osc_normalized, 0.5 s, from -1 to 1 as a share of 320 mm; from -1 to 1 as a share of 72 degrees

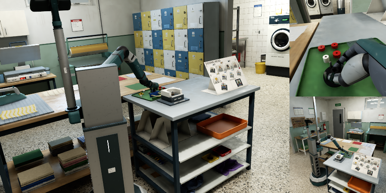R 526 -554 27, 71 -8 -70, -11 -99 0, 6, tips 15 31 124, 16 61 125, 6 44 67. Base. Camera -1511 136 624, 92 -27 -29, -31 -95 -8

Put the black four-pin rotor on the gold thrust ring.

[-0.011, -0.004, 0.045, 0.000, 0.000, -0.007, 1.00, 0.000, 0.000, 0.000, 0.000, 0.000, 0.000, 0.000, 0.000, 0.000, 0.000, 0.000, 0.000]
